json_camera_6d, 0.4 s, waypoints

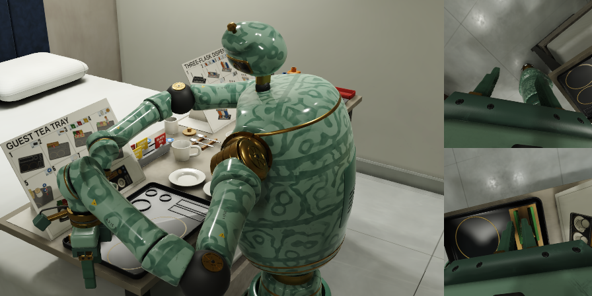R -363 201 1481, -21 97 13, -85 -25 47, 15. L -262 247 1106, 0 90 44, -7 -44 90, 70. Base. Camera 903, 0 -90 -44
{"right": {"position": [-0.363, 0.201, 1.481], "rotation": [-0.490, 0.008, -0.871, -0.846, -0.246, 0.474], "gripper": 0.015}, "left": {"position": [-0.262, 0.247, 1.106], "rotation": [-0.998, 0.027, -0.063, -0.069, -0.440, 0.896], "gripper": 0.070}, "base": [0.000, 0.000, 0.000]}

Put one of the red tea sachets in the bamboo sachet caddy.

{"right": {"position": [-0.363, 0.193, 1.478], "rotation": [-0.490, 0.006, -0.872, -0.846, -0.244, 0.474], "gripper": 0.015}, "left": {"position": [-0.264, 0.245, 1.099], "rotation": [-0.998, 0.026, -0.063, -0.068, -0.439, 0.896], "gripper": 0.070}, "base": [0.000, 0.000, 0.000]}
